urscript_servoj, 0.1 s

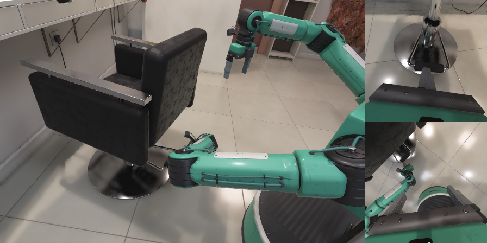R joints 117 7 -93 75 -64 97 -110, 574 62 721, 0 0 -100, 0 -100 0, 110. L joints 69 38 -105 96 21 -73 109, 663 252 261, 64 31 -71, 43 -90 -1, 0. Torso joints 138. Camera 93 778 1037, 60 -55 -59, -62 -78 10
servoj([2.0437, 0.1136, -1.6254, 1.3139, -1.1178, 1.6888, -1.9279]) # right
rq_move(0) # right
servoj([1.2046, 0.6632, -1.8398, 1.6783, 0.3622, -1.2757, 1.8967]) # left
rq_move(255) # left
set_torso([0.138])

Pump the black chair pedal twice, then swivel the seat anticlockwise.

servoj([2.0445, 0.1132, -1.6247, 1.3123, -1.1167, 1.6902, -1.9285]) # right
servoj([1.1788, 0.5952, -1.8283, 1.4985, 0.3791, -1.1836, 1.8813]) # left
set_torso([0.137])
